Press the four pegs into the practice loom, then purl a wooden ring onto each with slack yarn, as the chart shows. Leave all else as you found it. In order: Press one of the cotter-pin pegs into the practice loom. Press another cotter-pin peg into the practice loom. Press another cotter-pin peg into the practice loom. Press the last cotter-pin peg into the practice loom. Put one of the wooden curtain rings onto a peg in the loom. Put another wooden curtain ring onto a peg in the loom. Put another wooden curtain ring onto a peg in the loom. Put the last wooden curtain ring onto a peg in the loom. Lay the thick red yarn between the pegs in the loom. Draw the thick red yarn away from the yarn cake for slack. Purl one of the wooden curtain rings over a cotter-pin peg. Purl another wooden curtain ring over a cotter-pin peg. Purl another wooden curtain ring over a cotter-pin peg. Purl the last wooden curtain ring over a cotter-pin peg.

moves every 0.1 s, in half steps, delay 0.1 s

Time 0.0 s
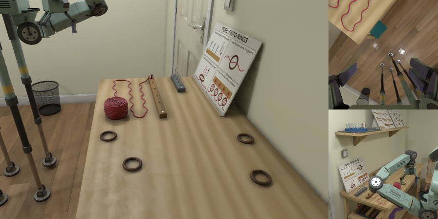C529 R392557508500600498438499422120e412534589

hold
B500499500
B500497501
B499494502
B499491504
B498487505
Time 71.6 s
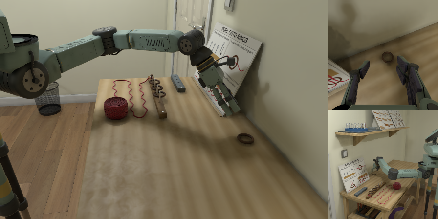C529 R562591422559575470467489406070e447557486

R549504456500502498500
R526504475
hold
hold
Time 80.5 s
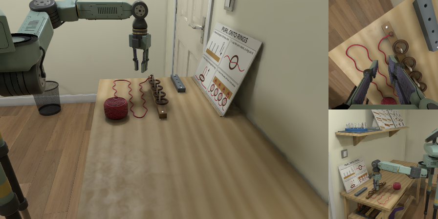C529 R476591513500600500598500482027e387534494

R502502500500440500500
hold
hold
R498498500500500500500
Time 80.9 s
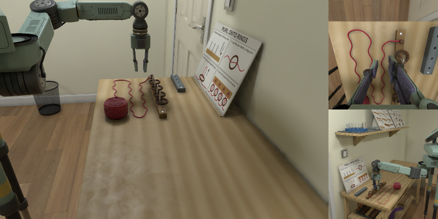C529 R476592513500600500599500517027e388536494

hold
R500500500
hold
hold
R500520500
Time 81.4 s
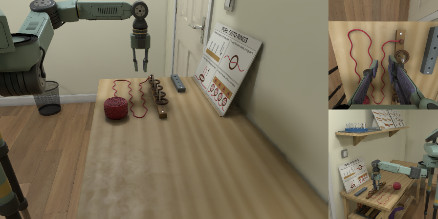C529 R476592513500600500599500517027e388536494

R500542500
R500568498
R502578498
R502568498
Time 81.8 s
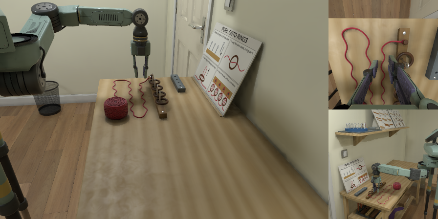C529 R476603513500600500599500517027e387541496

R502548500
R500532500
R500526500
R500516500
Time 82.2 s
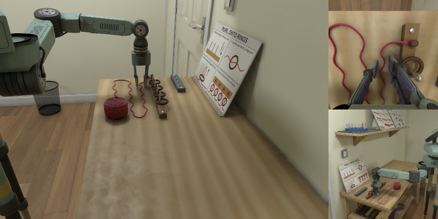C529 R476612513500600500599500517027e387544497

hold
hold
R500500500500500500474
hold
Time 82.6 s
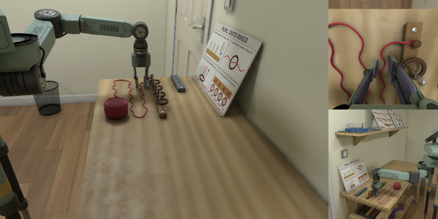C529 R476612513500600500599500517026e387545497

hold
hold
hold
hold
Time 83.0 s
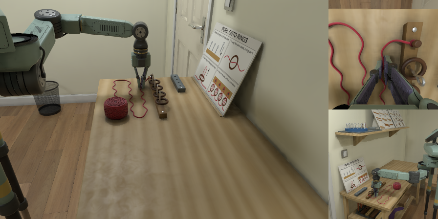C529 R476612513500600500599500517004e387545497

hold
hold
hold
hold
R500480502
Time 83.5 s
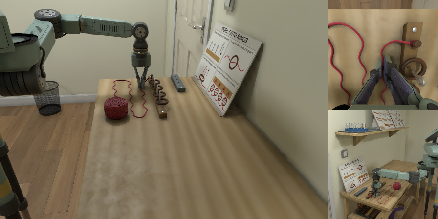C529 R476612513500600500599500517004e387545497

R501456504
R507430506
R515420507e518472494
R533424508
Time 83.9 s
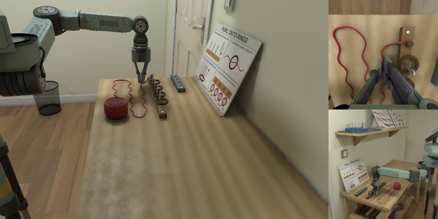C529 R477602514500600500599500517004e389540496

R548442507
R562464508500502500500
R566484507500504500500
R562502500500510500500
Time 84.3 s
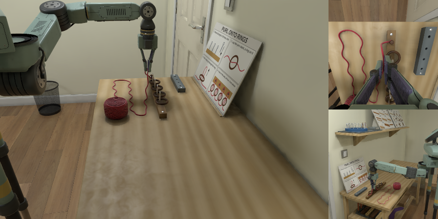C529 R487591515500600500599500516004e401537495

R551514491502514498500
R532528478502522498500
R513536468500530498500
R497540467500534500500
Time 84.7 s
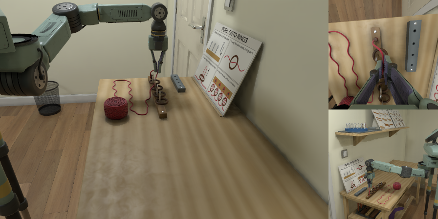C529 R496595513500600500600500504004e407540496

R485536474500532500500
R479530483500528500500
R477522491498520500500
R484512496498512500500
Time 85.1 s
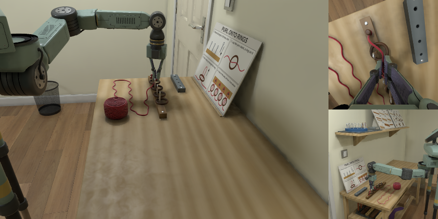C529 R493602508500600501598500482004e403543497

hold
hold
hold
hold
R500500500500500500510
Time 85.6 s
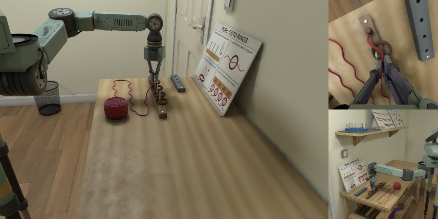C529 R492603507500600500598500479004e402543497

R500500500500500500509
hold
hold
hold
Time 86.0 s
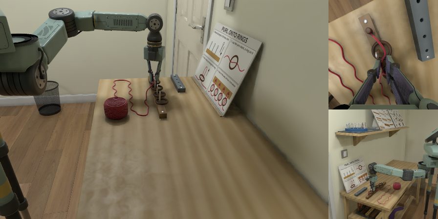C529 R492603507500600500598500479013e402543497

hold
R500476500
R498450498500500500513
R493430486502504500500
R484430470500512500500
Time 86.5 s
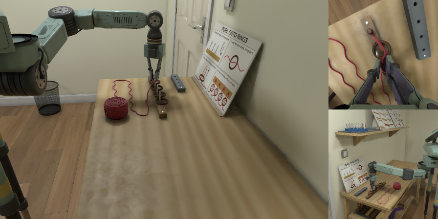C529 R492598507500600500598500479013e402541497

R469460440500524500500
R454498416500534502500
R447518402500540502500
R447520400500540502500e452514501
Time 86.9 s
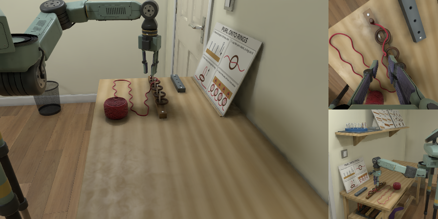C529 R484590494500600501592500461026e393536495

R447520400498538500500
R448520402498538502500
R456518416498534502500
R466514435498532502500
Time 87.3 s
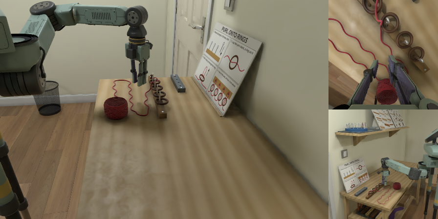C529 R474594474500600501578500437026e386538495

R481508465498550502500
R493502486498576502500
R500502498498596502500
R502500500500602500500
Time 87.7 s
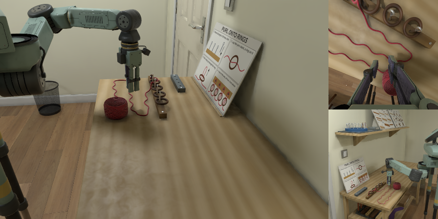C529 R470595467500600500546500411026e385543496

R500500500500608500500
R498500500500610500500e503520505
R500502500500608500500e502504500
R500500500500606500500
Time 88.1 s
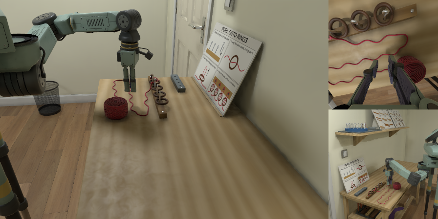C529 R470595467500600500473500404026e386548497

R500500500500608500500e500494498
R502500500500608500500
R500500500500602500500e506508501
R500500500500592500500e500494498
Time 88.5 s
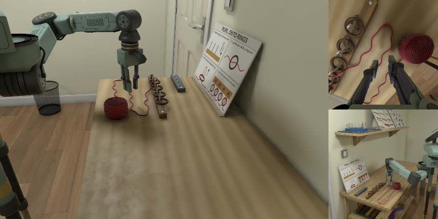C529 R471595467500600500414500448026e387549498

R500500500500558500500e495478495
R500500500500524500500
R500500500
hold
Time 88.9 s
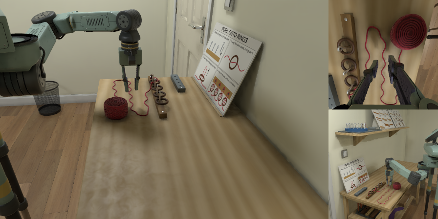C529 R471595467500600500402500481026e386547497

hold
hold
hold
R500518500
R500536500
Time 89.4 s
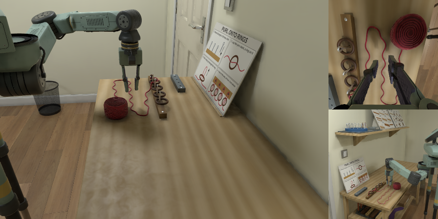C529 R471595467500600500402500480026e386547497

R500554500
R500560502
R498554500
R498538500
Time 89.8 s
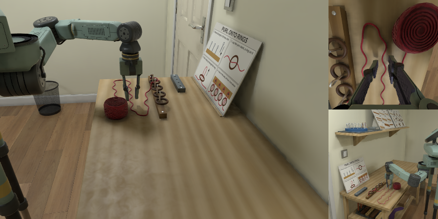C529 R471608467500600500402500480026e386553498

R500528500
R500522500
R500514500
hold
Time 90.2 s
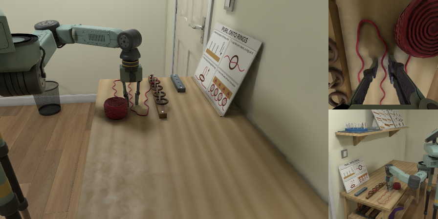C529 R470612467500600500402500480026e385555498

R500502500500500500490
R500502500500500500490
R500500500500500500490
R500500500500500500490
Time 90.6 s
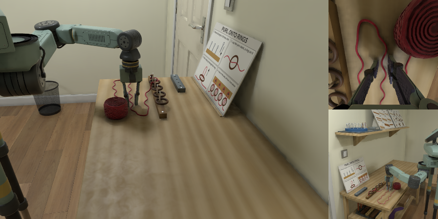C529 R470612467500600500402500480016e385555498

R500500500500500500484
hold
hold
hold
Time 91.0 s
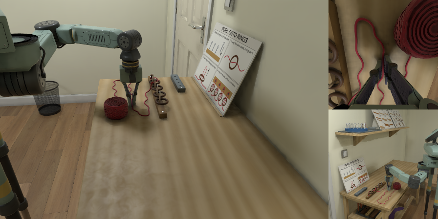C529 R470612467500600500402500480004e385555498

hold
hold
hold
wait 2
R500482498503492497500
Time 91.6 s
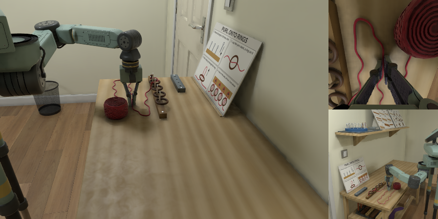C529 R470612467500600500402500480004e385555498

R502462492504484493500
R503440488507476489500
R506426485507470487500
R505416479507466485500
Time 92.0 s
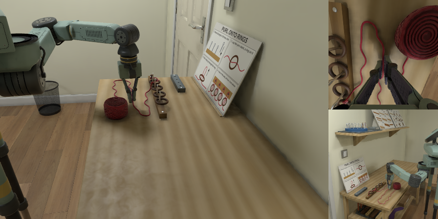C529 R471604466506600504405507468004e384548497

R501414469506466485500
R497410458504468482500
R496404448500468482500
R494402443501470480500
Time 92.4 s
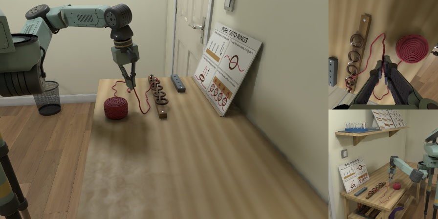C529 R471585459516598511417519448004e382537493

R494402445499470479500
R497400452497472477500
R499400459491472475500
R502404464490474473500
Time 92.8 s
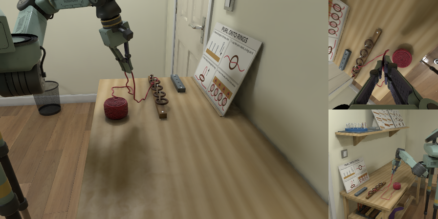C529 R470565448529595514434530432004e379526488

R504400466490474473500e505488495
R503400468490474473500e513488497
R505400468490474473500e503474486
R503400468492472472500e508466483
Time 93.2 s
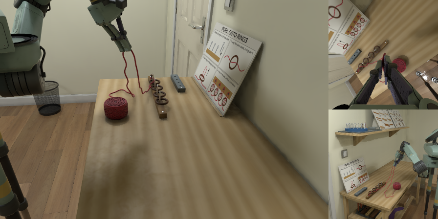C529 R470545441543589515454536419004e379522486

R506398466490472471500e520470486
R518412473489474475500e529470488
R537430480486474478500e543472489
R570456489482472481500e570482500
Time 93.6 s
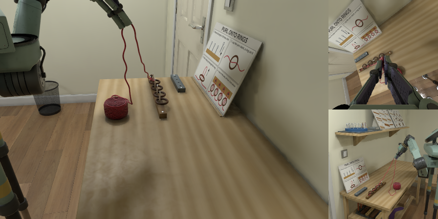C529 R472527436555582518475537410004e383517484

R599482498477472484500e602502513
R616498502474474488500e611512515
R616504502472474487500e610520511
R608510496474474488500e603528507
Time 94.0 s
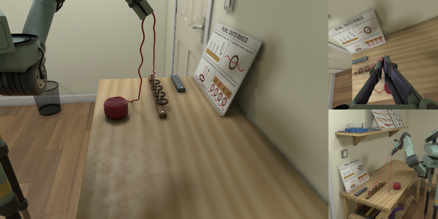C529 R492521434560579516499521402004e406516485

R595522487474474488500e596532503
R566548470471474493500e571532504
R536572451468476497500e566546509
R516588440469478499500e555550511
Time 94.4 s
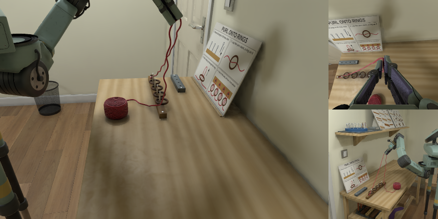C529 R508526431561578513516504401004e420520485

R510596437469478501500e543542508
R507598442470478505500e532530503
R504600446473478508500e533524499
R505604452475480511500
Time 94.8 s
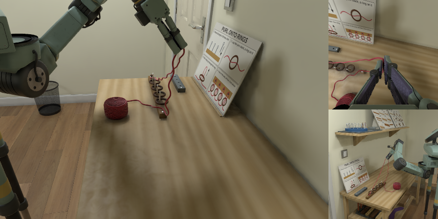C529 R511545419559580506532483407004e429529487

R502606453476480513500
R499602459480480514500
R492600461482482516500
R483596467486486517500
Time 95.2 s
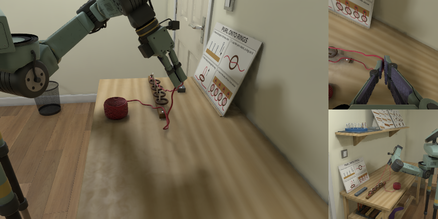C529 R511566410552586501547473416004e436533486

R473592475491490521500e527534500
R461586481495494521500
R452582485495494523500
R442574493497494524500
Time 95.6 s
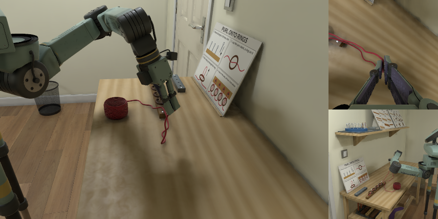C529 R506586404540592498557474422004e442540485

R435570497500496527500
R430570502502498527500
R432568503502498527500
R440558503501498523500
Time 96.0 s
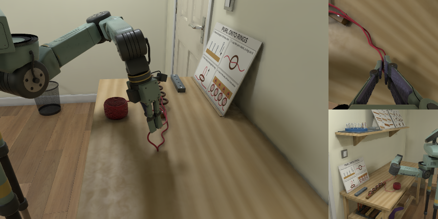C529 R493601403523597499563484424004e442544486

R452546501500498518500
R473524500500498510500
R490510500
hold
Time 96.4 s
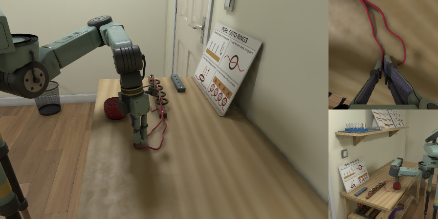C529 R483610403511599499566492425004e442547487

hold
hold
hold
hold
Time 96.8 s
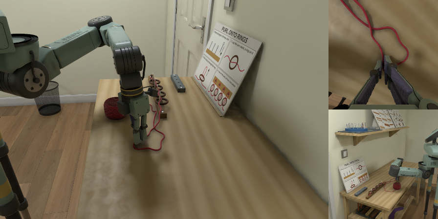C529 R484610403511599499566492425004e442547487

hold
hold
hold
hold
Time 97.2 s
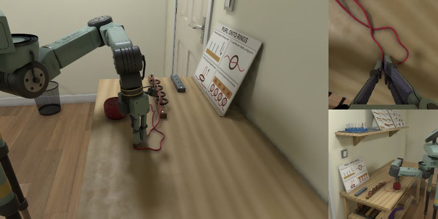C529 R484610403511599499566492425004e442547487

hold
R500500500500500500512
hold
hold
hold
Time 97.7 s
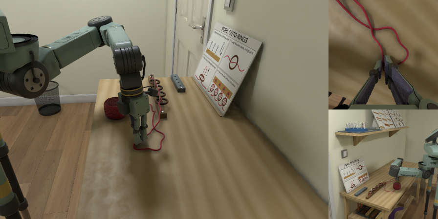C529 R484610403511599499566492425011e442547487

hold
hold
hold
hold
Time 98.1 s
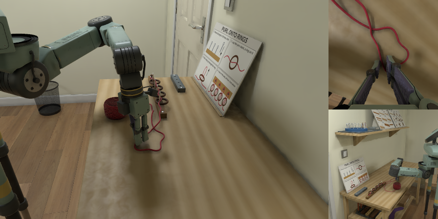C529 R484610403511599499566492425016e442547487

hold
R502478502500500498500
R505452503501498496500
R510422509499496494500e486474499
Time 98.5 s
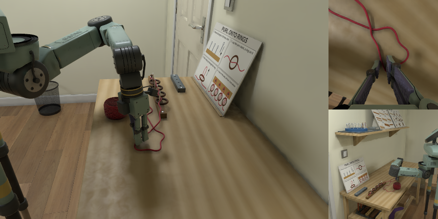C529 R484607403512599499566492426016e441545487

R513408515499496494503
R518412537501492494500
R521428560505488497500
R521454587510486502500
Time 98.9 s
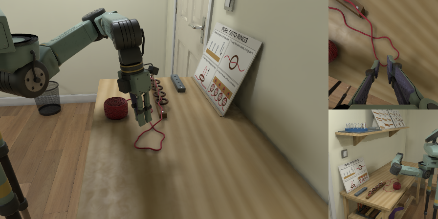C529 R486592407516599500568489428019e437540488

R520482601511484507500
R520500611513482507500
R520506609513484507500e462508516
R518506609513484507500
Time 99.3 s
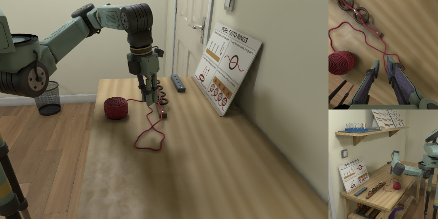C529 R491586429512599509577497436019e425539492

R520506611513484507500
R520506611513482507500
R520506609515484507500
R520506611515484507500
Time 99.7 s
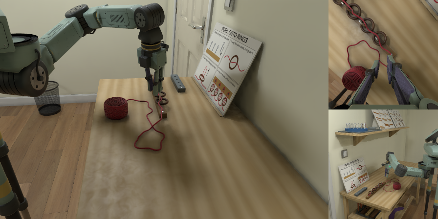C529 R495587451505598517584506446019e419539494

R518506611515484507500
R520506611513482507500
R520506609513484505500
R520506611513484505500
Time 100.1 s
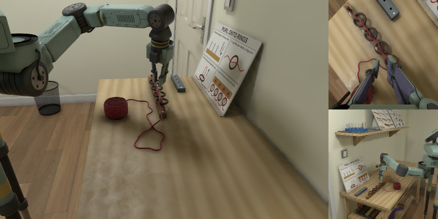C529 R499588474497597526589515457019e418538494

R518504609513484507500
R520504609515484507500
R519506605515484506500
R515506588511488505500e521508497
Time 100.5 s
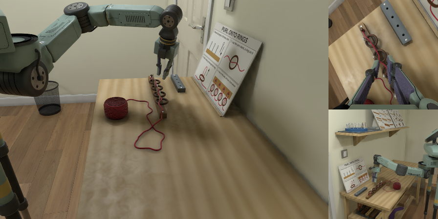C529 R502589493489594532592521467019e420537493

R512504566509490504500
R508502537
hold
hold
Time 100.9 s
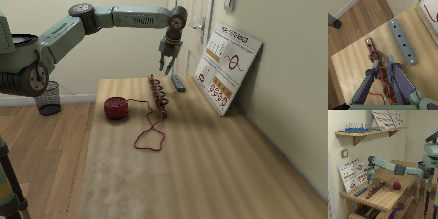C529 R504590507484592536593526475019e424538492

hold
hold
hold
R500506502498500508500
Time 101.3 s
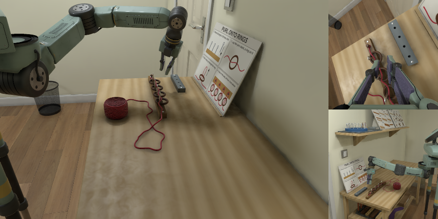C529 R504590507484592537593526475019e424538492

R501514504496500516500
R501524504496500526500e547500484
R501528504495500532500e561494475
R501528504494500536500e568500470
